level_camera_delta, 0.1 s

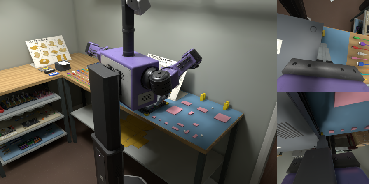R 134 770 1351, -41 83 -37, 71 4 -70, 0. L -121 760 1595, -42 84 -35, -71 -6 70, 0. Base. Camera 840, 0 45 89, 100 -1 0

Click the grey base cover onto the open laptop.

R491515508503502502500 L504514495498499498500 B500500500
